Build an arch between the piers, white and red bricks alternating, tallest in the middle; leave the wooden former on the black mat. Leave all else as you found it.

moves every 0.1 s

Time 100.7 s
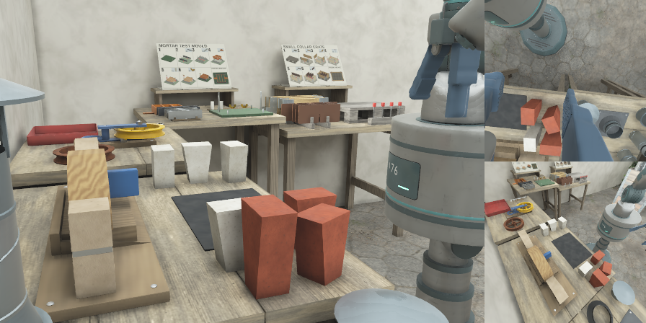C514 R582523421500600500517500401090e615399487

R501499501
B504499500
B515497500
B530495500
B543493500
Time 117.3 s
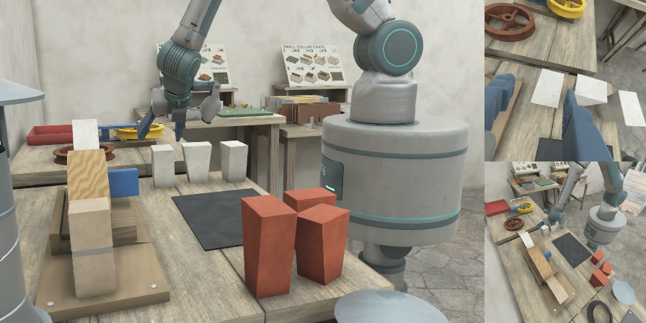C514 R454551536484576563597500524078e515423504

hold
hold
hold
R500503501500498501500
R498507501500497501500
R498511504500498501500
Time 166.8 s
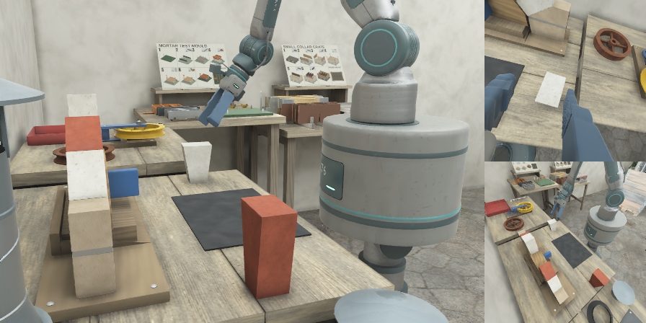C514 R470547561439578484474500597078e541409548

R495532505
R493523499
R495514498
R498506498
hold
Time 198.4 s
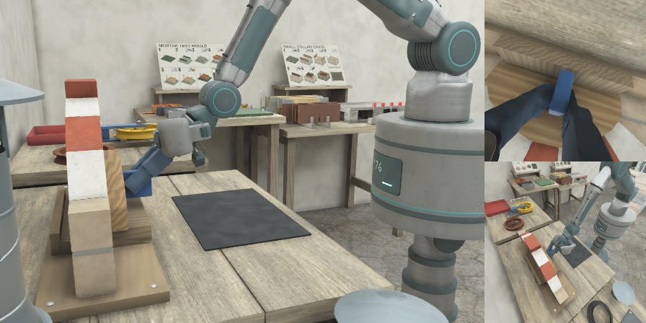C514 R442564462429566475533500406019e540444496

R518500507
R521500508
R522499508
R524498508
R525497509
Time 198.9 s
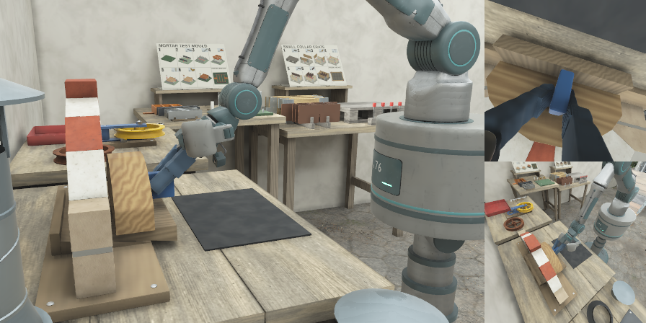C514 R453565466430567476533500406019e542440496

R527497510
R527497510
R526496510500500501500
R526497509
R525496509
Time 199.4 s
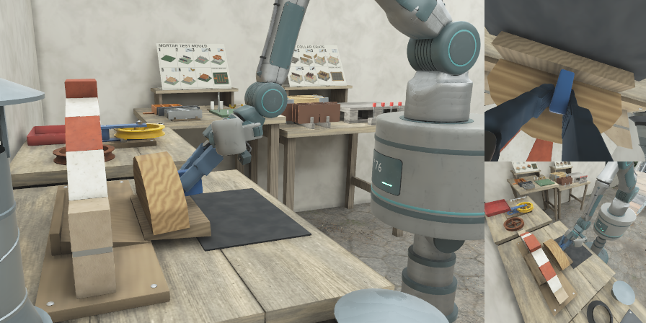C514 R467566471430567475533500406019e546434498

R525496508
R526495510
R528494511
R532495512
R534496512
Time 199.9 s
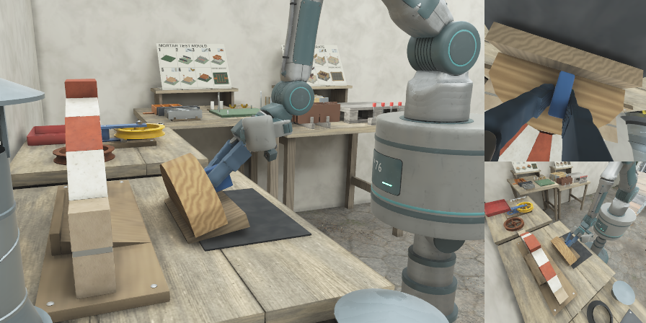C514 R483565476430567475533500406019e549430499

R534497512
R532499511
R526501509
R519503507
R514505505
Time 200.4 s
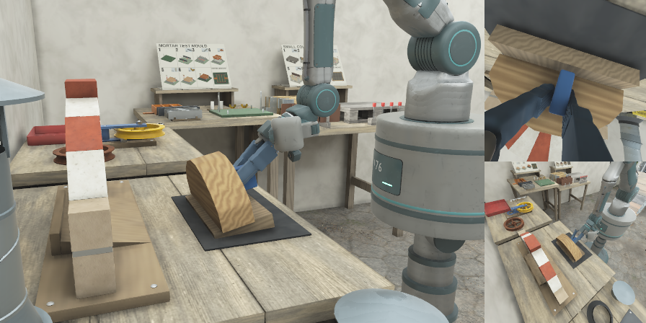C514 R495566480429566475533500406019e550429499

R511506504
R507503503
hold
R504501502
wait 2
R504501502501500499531
hold
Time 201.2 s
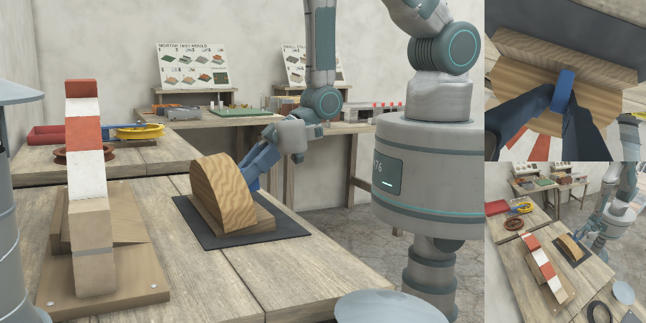C514 R497567481429566475533500406022e549430498

hold
hold
hold
hold
R501496500
R502491498
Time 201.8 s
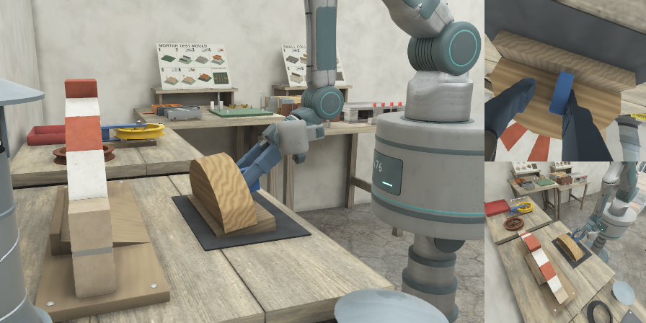C514 R498567481429567476533500406050e549430498

R502482496
R502471496
R502461497500500500539
R501456499
R501455500
